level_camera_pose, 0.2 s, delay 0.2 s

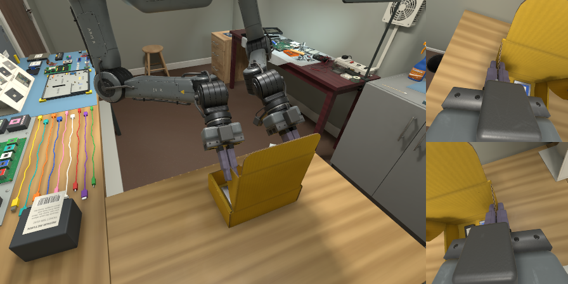R 43 412 370, 22 64 -74, -96 0 -29, 7. L 228 411 447, 37 63 -68, -88 0 -48, 7. Base. Camera 1437, 0 64 77, 100 0 0
R511603343522564426404500471007 L557603362537563432412500452007 B500500500

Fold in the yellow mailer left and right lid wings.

R509605346524561425404501471004 L555605365537561430412499452004
